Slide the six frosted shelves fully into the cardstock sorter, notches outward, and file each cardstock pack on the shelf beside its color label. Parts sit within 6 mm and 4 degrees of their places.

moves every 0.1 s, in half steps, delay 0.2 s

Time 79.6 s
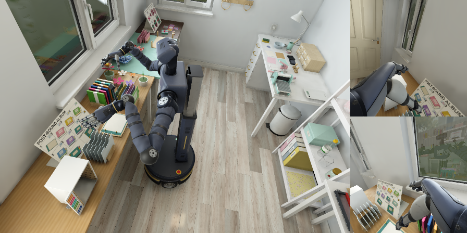C547 R396715563490563423403477494096t515488623i521606624m504606625r487607622l472604602e463754634 L399705430421558519536520591096t515512623i521394624m504394625r487393622l472396602e483719382

hold
R500494500 L500494500
R500482500e500482500 L500482500e500482500
R500466500e502466500 L500466500e502464500
R502454500e500454500 L502454500e500454500
R502446500e494450501 L502446500e492456502
R500448500e494452501 L500448500e494458501
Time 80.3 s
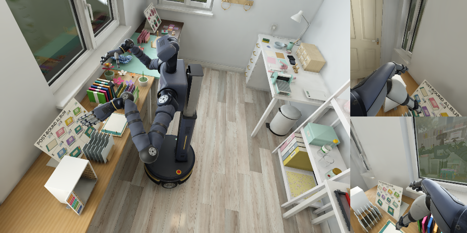C547 R396708563490563423403477494096t515488623i521606624m504606625r487607622l472604602e463748634 L399698430421558519536520591096t515512623i521394624m504394625r487393622l472396602e482713382

R498456500e498456500 L498456500e498458500
R500460500e502460500 L500460500e500458500
R502458500e502458500 L502458500e502458500
R502462500e504460499 L502462502e504456499
R500472500e508468498 L500472502e510458498
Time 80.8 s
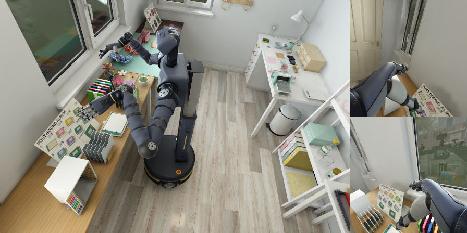C547 R396697563490563423403477494096t515488623i521606624m504606625r487607622l472604602e462738634 L399687429421558519536520591096t515512623i521394624m504394625r487393622l472396602e482704382

hold
hold
hold
hold
hold
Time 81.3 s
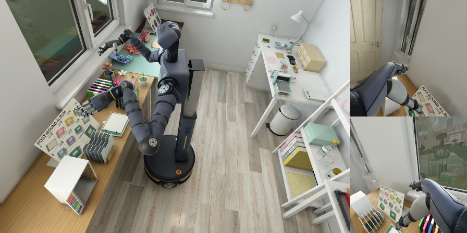C547 R396692563490563423403477494096t515488623i521606624m504606625r487607622l472604602e463732634 L400682430421558519536520591096t515512623i521394624m504394625r487393622l472396602e483696382

B499500501
B494500510
B486500526
L506498497 B476499544
R509494494 L511496494 B469498557
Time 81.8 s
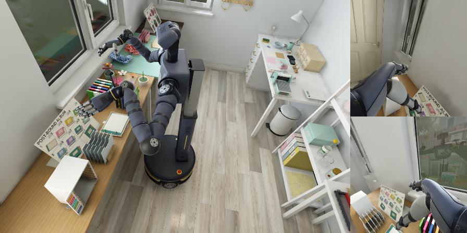C547 R396693561491563423403477492096t515488623i521606624m504606625r487607622l472604602e463731633 L402682428420558517535520592096t515512623i521394624m504394625r487393622l472396602e485696382

B465498563
L508498498 B465498562
B468498556
B475499544
B484499526
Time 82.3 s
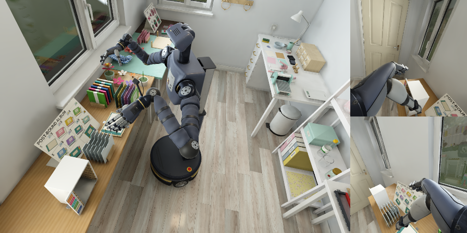C547 R408692536508563423407477472096t515488623i521606624m504606625r487607622l472604602e456731622 L443682407418558500514520597096t515512623i521394624m504394625r487393622l472396602e530696380

R494502501 L492502502 B494500511
R493504503 L490502502 B500500506
R492504502 B501500510
L496500499 B501500520
B501500528
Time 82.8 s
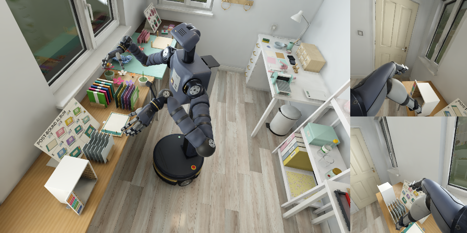C547 R412692528514563424409477465096t515488623i521606624m504606625r487607622l472604602e454731616 L456682402419558494507520598096t515512623i521394624m504394625r487393622l472396602e550696382

L507498497 B502500535
L504500497 B502500541
R498500498 B502500548
R498500498 B502500553
B503500559
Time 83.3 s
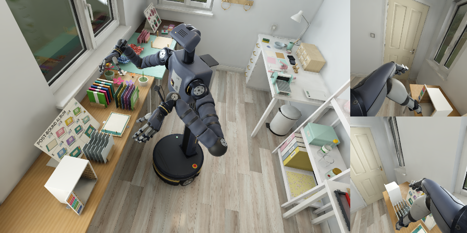C547 R411692512523563426414477454096t515488623i521606624m504606625r487607622l472604602e444731606 L471682392420558484495520598096t515512623i521394624m504394625r487393622l472396602e564696384

L506500499 B503500564
R502500498 B503500569
B503500573
B503500577
B503500580
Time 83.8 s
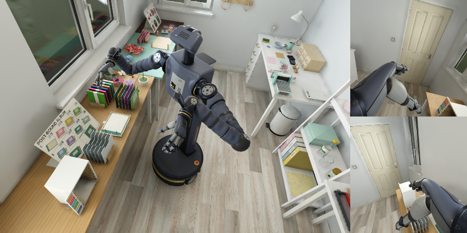C547 R417692477541563434429477433096t515488623i521606624m504606625r487607622l472604602e423731575 L506682377427558463469520593096t515512623i521394624m504394625r487393622l472396602e601696395

B504500582
B504500584
B504500585
B504500586
B504500585
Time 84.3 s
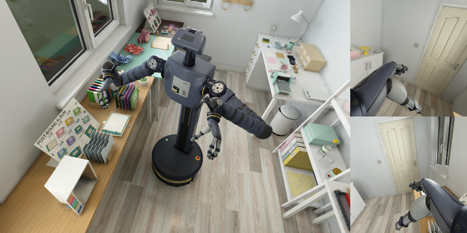C547 R433692444558563448450477416096t515488623i521606624m504606625r487607622l472604602e413731544 L546682372440558445445520581096t515512623i521394624m504394625r487393622l472396602e629696412

B503500584
B503500583
B504500581
B504500577
B503500573
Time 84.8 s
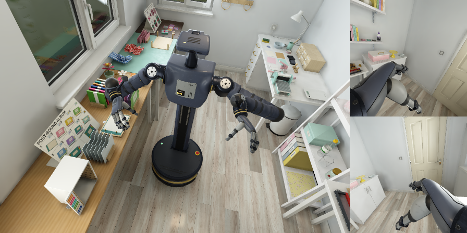C547 R461692413571563469479477405096t515488623i521606624m504606625r487607622l472604602e411731502 L591682380460558429423520560096t515512623i521394624m504394625r487393622l472396602e658696444

B503500570
B503500565
B503500559
B503500553
L498498498 B502500547
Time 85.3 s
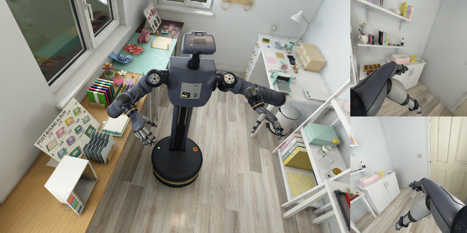C547 R491692396577563488504477403096t515488623i521606624m504606625r487607622l472604602e420731467 L625682397479558421410520538096t515512623i521394624m504394625r487393622l472396602e673696477

R498500500 B502500541
B502500534
B501500527
R498500500 B501500520
L498500500 B501500512
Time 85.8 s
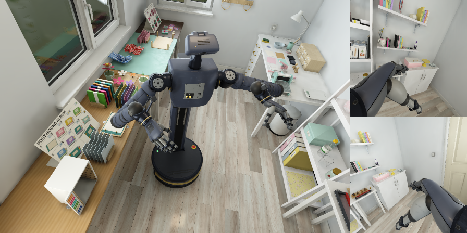C547 R512692388578563501520477405096t515488623i521606624m504606625r487607622l472604602e432731444 L643682412493558419405520523096t515512623i521394624m504394625r487393622l472396602e678696502

R496500501 L498500498
hold
hold
hold
L500500500
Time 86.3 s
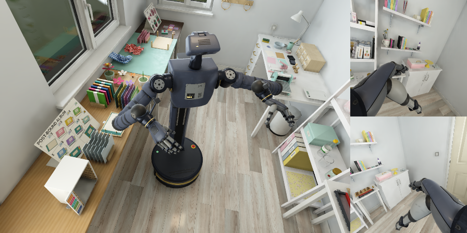C547 R514692388577563503522477405096t515488623i521606624m504606625r487607622l472604602e433731442 L645682414495558419404520520096t515512623i521394624m504394625r487393622l472396602e678696504

hold
hold
hold
hold
R504498501502500498500e496496501
R511496502505500495500e490488500
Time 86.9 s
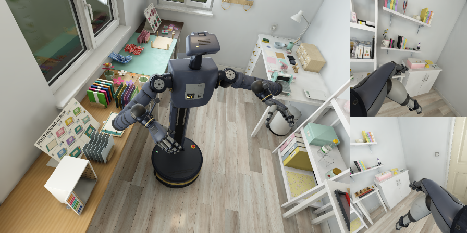C547 R514692388578563503522477405096t515488623i521606624m504606625r487607622l472604602e433731442 L645682413495558419404520520096t515512623i521394624m504394625r487393622l472396602e678696504

R515492505511498492500e482478499
R520490506516498489500e476468501
R522492506522500486500e468458504
R523492506527502481500e463450509
R521492504532504477500e460444514
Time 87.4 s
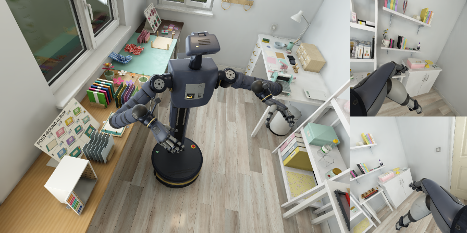C547 R518690389582557509522484404096t515488623i521606624m504606625r487607622l472604602e430727442 L645682413495558419404520520096t515512623i521394624m504394625r487393622l472396602e678696504

R514492499540508474500e457434519
R505496493547514471500e456430525
R491498483553520467500e453422533
R474500470558528462500e453416544
R453502458561536458500e457414553
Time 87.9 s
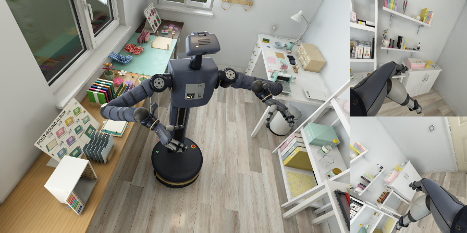C547 R522687388595527518512521403096t515488623i521606624m504606625r487607622l472604602e416707448 L645682413495558419404520520096t515512623i521394624m504394625r487393622l472396602e678696504

R429502449562546451500e461414562
R399502440561556445500
R366502436558562440500e471420581
R336502440553568435500e480426587
R303500450544576430500e488432596
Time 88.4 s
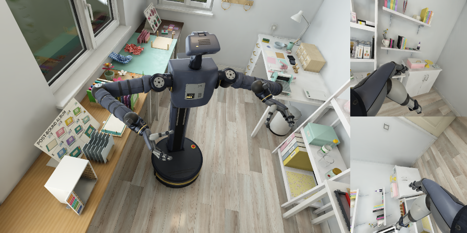C547 R504686374597484482497565424096t515488623i521606624m504606625r487607622l472604602e408689461 L645682413495558419404520521096t515512623i521394624m504394625r487393622l472396602e678696504

R279502471533582426500e495436601
R259506498522584426500e503446601
R247504528512584426500e510454604
R251506560500580429500e517460599
R262510589491578434500e522466592
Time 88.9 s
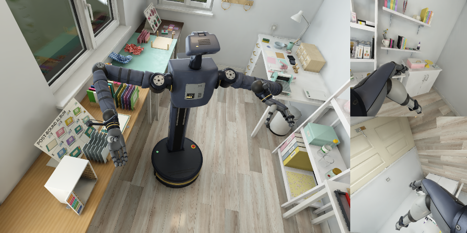C547 R436686366524450417507586450096t515488623i521606624m504606625r487607622l472604602e406669493 L645682413495558419404520521096t515512623i521394624m504394625r487393622l472396602e678696504

R283512609487574441500
R310514624482570448500
R341516628480562457500e525488566
R373518622479552465500e524488552
R402516606483544473500
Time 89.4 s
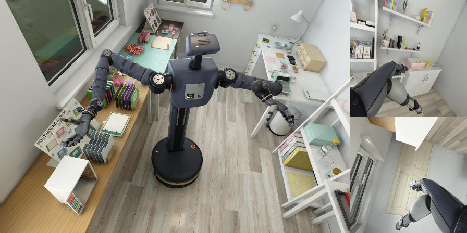C547 R382688393449447432512574433096t515488623i521606624m504606625r487607622l472604602e411665512 L645682413495558419404520521096t515512623i521394624m504394625r487393622l472396602e678696504

R431514585486534480500
R458510557489522488500
R479506530495512495500
hold
hold
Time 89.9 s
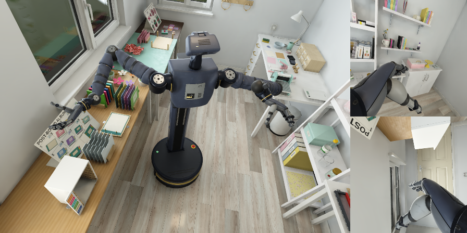C547 R360692417422452460502562421096t515488623i521606624m504606625r487607622l472604602e417664523 L645682414495558419404520520096t515512623i521394624m504394625r487393622l472396602e678697504

hold
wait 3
R500500500
Ri501500500r500487501l500497502
Ri502500500m501500500r500460494l502476507
Rm502500500r502439468l506444494
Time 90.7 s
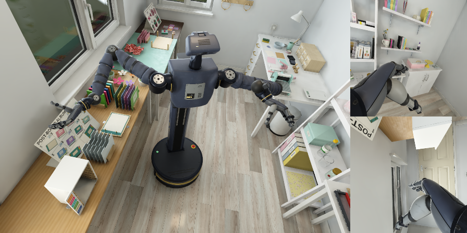C547 R359692418421452461501562421096t515488623i521606624m504606625r487606622l472604602e417663524 L645682413495558419404520520096t515512623i521394624m504394625r487393622l472396602e678697504

Ri502500500r503448451l507438465
Rr502474452l504461454
Rr501495473l502489464
Rl501500487
Rr500500498l501500498
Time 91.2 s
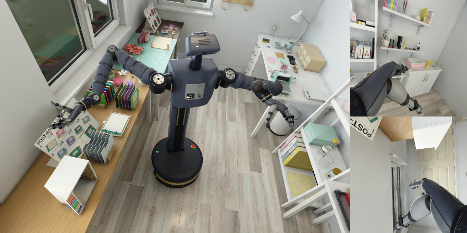C547 R359692418421452461501562421096t515488623i524605624m506606625r490540577l479538576e417663524 L645682413495558419404520520096t515512623i521394624m504394625r487393622l472396602e678697504

R500498500r500500499l501500498
R501496496
R504492487498500500500
R506488478498500502500e494486479
R509484472499500504500l500501499
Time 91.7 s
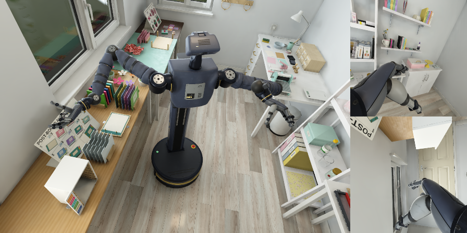C547 R359692418421452461501562421096t515488623i524605624m506606625r490540566l479538561e417663523 L645682413495558419404520520096t515512623i521394624m504394625r487393622l472396602e678697504

R514480465499502504500
R518480458
R521482451498502502500e487484454
R526484444e487482443
R531490439500502500500e486486440
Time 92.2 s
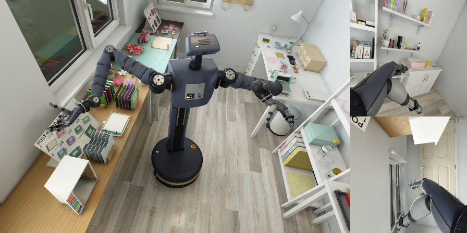C547 R363687408422450462499561421096t515488623i524605624m506606625r490540566l479539560e414659513 L645682413495558419404520520096t515512623i521394624m504394625r487393622l472396602e678696504

R535500438500504498500e486494436
R541510437501506496500e486498429
R545522438505506493500e488504425
R549534440508508490500e489508423
R551548447510510488500e490518425
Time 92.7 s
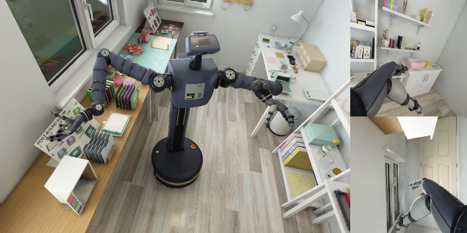C547 R372687392420451465497561421096t515488623i524605624m506606625r490540566l479539560e410658495 L645682414495558419404520520096t515512623i521394624m504394625r487393622l472396602e678696504

R554566455515512485500e491530422
R556582465521514480500e492538426
R557596479524516477500e495548430
R558608495530518474500e496558438
R560618513537520470500e498570445
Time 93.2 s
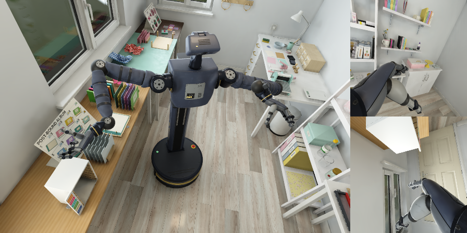C547 R385702380412466468498571429096t515488623i524605624m506606625r490540566l479539560e408663478 L645682413495558419404520520096t515512623i521394624m504394625r487393622l472396602e678696504

R560620527541520468500e500574455
R562620539545518467500e500580469 Le500502500
R562614547548514462500
R560604549547508458500e503586495
R560590546540504456500e504588509
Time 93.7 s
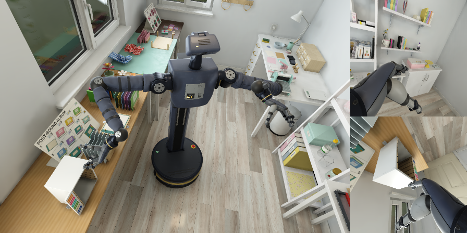C547 R401735385402501479510590457096t515488623i524605624m506606625r490540566l479539560e407682465 L645682413495558419404520520096t515512623i521394624m504394625r487393622l472396602e678697504

R555578542536500454500e506586519
R550564535529496452500e507578527
R543552530523494449500e511576535
R534544530516492448500e513574544
R524536532511494449500e514568552
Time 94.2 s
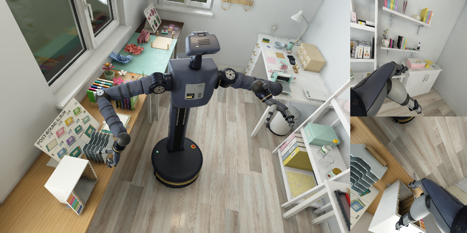C547 R416760397412546489547588491096t515488623i524605624m506606625r490540566l479539560e408705468 L645682413495558419404520520096t515512623i521394624m504394625r487393622l472396602e678697503

R515530536507496452500e517562556
R505522538503496455500
R498516541498498458500
R488512545494500460500
R480506547491502463500e521532569
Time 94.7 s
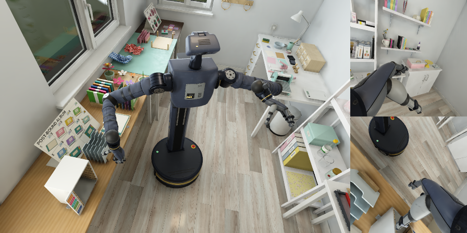C547 R424771406443582491582557502096t515488623i524605624m506606625r490540566l479539560e413722482 L645682413495558419404520521096t515512623i521394624m504394625r487393622l472396602e678697504

R473500548488504468500e521524569
R469496551487506474500e521518567
R466494554486506478500e523514565
R463490552484506481500e522510561
R463486552485506485500e521506557
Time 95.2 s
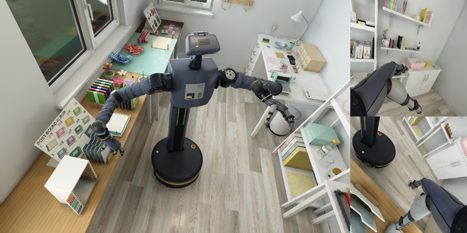C547 R418772420474595481597526495096t515488623i524605624m506606625r490540566l479539560e420732504 L645682413495558419404520521096t515512623i521394624m504394625r487393622l472396602e678697504

R463484550486508489500e520502553
R464484548484508491500e522498549
R468484545487506494500e519496545
R471484542487506496500e517496537
R476486535489506498500e514498532
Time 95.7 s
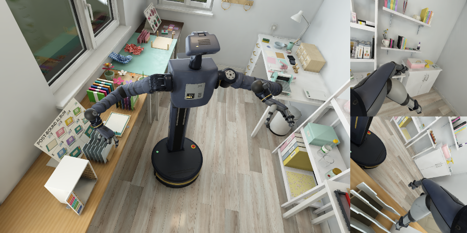C547 R409768433484593468598512486096t515488623i524605624m506606625r490540566l479539560e426732518 L645682413495558419404520520096t515512623i521394624m504394625r487393622l472396602e678697504

R479488528492506500500e511496526
R484490523494504499500e508496519
R489492516496502499500
R494494509
hold
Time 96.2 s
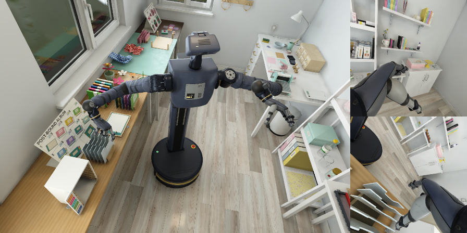C547 R404765441484591461598509481096t515488623i524605624m506606625r490540566l479539560e428731524 L645682413495558419404520520096t515512623i521394624m504394625r487393622l472396602e678697503

hold
hold
R502508500t500508501i500489501m500492500
R504514501t500512501i500485501m500488500
R505518503t500512501i500487500m500488500
R505518503t500512500i500489500m500488500
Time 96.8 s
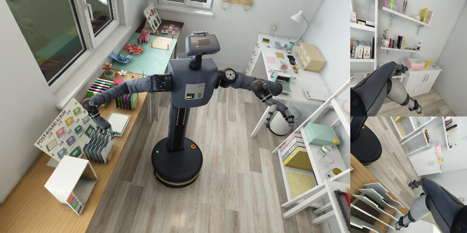C547 R403764442484590460598509481096t515489623i524603625m506605625r490540566l479539560e429731525 L645682413495558419404520520096t515512623i521394624m504394625r487393622l472396602e678697503

R504518501t500513500i500488500m500488500
R504516499t500513500i500487500m500488500
R502518502t500512500i500488500m500488500
R502518502t500511500i500488500m500488500
R502518502t500510500i500488500m500488500
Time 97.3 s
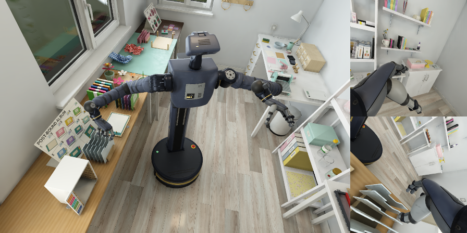C547 R404769442484590460598509481058t515510624i524580625m506584625r490540566l479539560e431733526 L645682413495558419404520520096t515512623i521394624m504394625r487393622l472396602e678697503

R502518502t500509500i500488500m500488500
R502518502t500509500i500494500m500488500
R500516500t500510500i500494500m500490500
R500516500t500510500i500496500m500495500
R500518500t500504500m500497500
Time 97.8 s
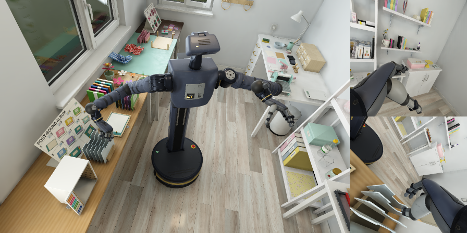C547 R405774443484590461598509481025t515525624i524563626m506566626r490540566l479539560e432735526 L645682413495558419404520520096t515512623i521394624m504394625r487393622l472396602e678697503

R500516500t500501500
R500510500t500504499i499497499m500496499l500500499
R500504500t500502500i499500500m500499500l500500499
Ri500501500l501500500
Rl500500501
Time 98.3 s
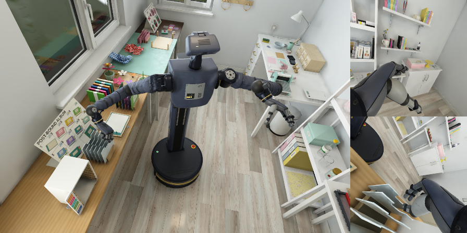C547 R405778443484590460598509481012t515533624i524559625m506559625r490540566l479539560e433736526 L645682413495558419404520520096t515512623i521394624m504394625r487393622l472396602e678697503

Ri501500500
R502504500
R503516493498502500500
R504530487
R502542489
R501546496500502500500
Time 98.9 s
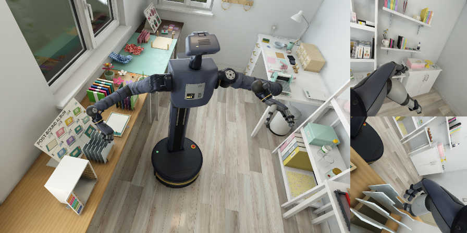C547 R405781442484590460598509480010t515534625i524559625m506559625r490540566l478539560e434738525 L645682414495558419404520520096t515512623i521394624m504394625r487393622l472396602e678697503

R502542500
R500534500
R500522500
R500508500
hold
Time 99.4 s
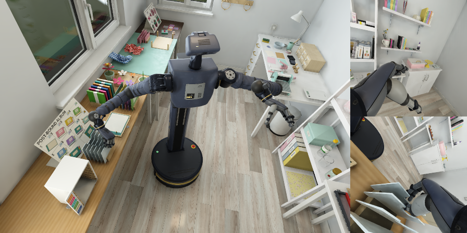C547 R405791441483590460597509479010t515534625i524559625m506559626r490540566l478539560e436741523 L645682414495558419404520520096t515512623i521394624m504394625r487393622l472396602e678697503

hold
Rt500505500i500495500m500495500
hold
Rt500506500i500495500m500494500
Rt500505500i499495500m500495500
Rt500503499i499498499m500498499l501500499
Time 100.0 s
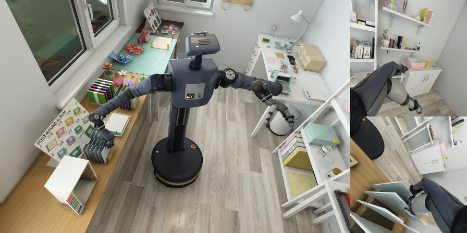C547 R405792441483590460597509479002t515538625i524555626m506555626r490540566l478539560e436741523 L645682413495558419404520520096t515512623i521394624m504394625r487393622l472396602e678697503

Rt501509496i499496498m500497497r500500498l501500498
Rt502515494i498495497m500495496r500500497l501500497
Ri498494497m500494496
R500490500r500500497l501500497
R500476500t501513495r500500497
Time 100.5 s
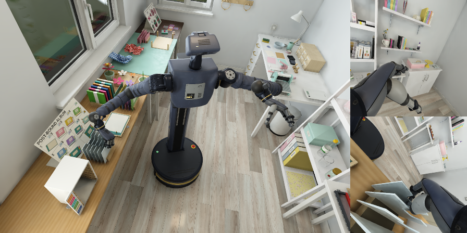C547 R405792441483590460597509479000t515540624i524554625m506554625r490540564l479539558e436741523 L645682413495558419404520520096t515512623i521394624m504394625r487393622l472396602e678697503

R500460500l501500498
R500448500r500500497l500500498
R500448500
R500458500r500501497l500500498
R500474500
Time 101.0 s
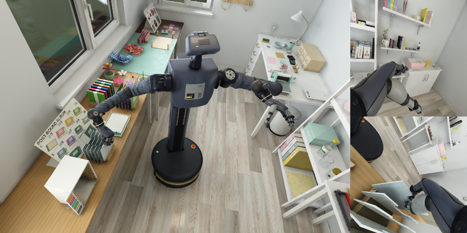C547 R405781441483590460597509479000t515540624i523554625m507553625r490540560l479539554e434738525 L645682413495558419404520520096t515512623i521394624m504394625r487393622l472396602e678697503

R500488500i499493498r500501498l500501498
hold
hold
Rr500501499l500501499
R505492495498500502500
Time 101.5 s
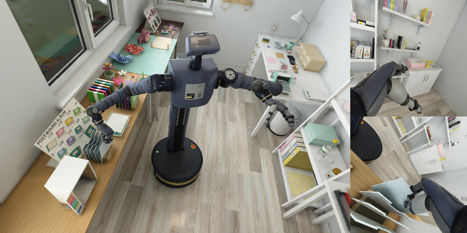C547 R405778441483590460597509479000t515540624i524554625m507554625r490541557l479540552e433737525 L645682413495558419404520520096t515512623i521394624m504394625r487393622l472396602e678697503

R514476487495502505500
R526468477490506512500r499502499l500501499
R542468465486508521500
R554476453481508526500
R559486448479506530500
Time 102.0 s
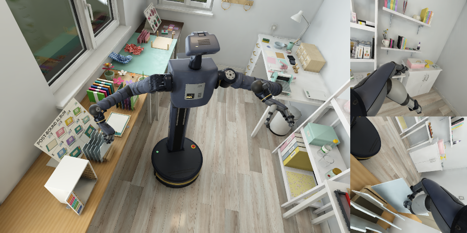C547 R409773437476587456596514475000t515540624i524554625m507554625r490542556l478541551e435738526 L645682413495558419404520520096t515512623i521394624m504394625r487393622l472396602e678697503

R563500445482504532500
R565510445484504532500
R564518443484502534500
R564526441486500535500
R562532441492498534500e544546465
